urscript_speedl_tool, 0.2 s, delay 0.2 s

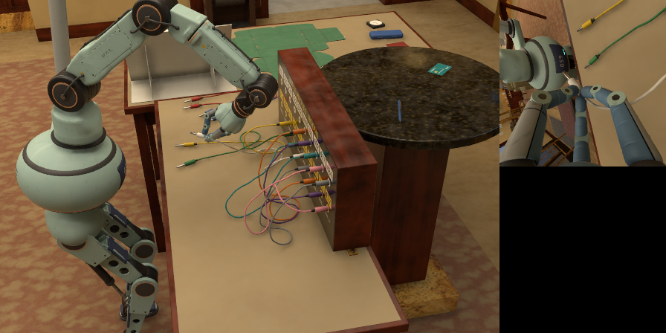R -161 941 1475, -65 72 26, 50 66 -57, 6, tips 0 -16 147, 8 1 145, -9 2 145. Base. Camera 1085, -2 58 81, 100 4 0

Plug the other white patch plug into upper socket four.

speedl(in_tool([0.031, -0.028, -0.071, 0.50, 0.73, 1.23]), a=5)
rq_move(255)
set_thumb([0.000, 0.000, 0.000])
set_index([0.000, 0.000, 0.000])
set_middle([0.000, 0.000, 0.000])
set_base([0.000, 0.000, 0.00])
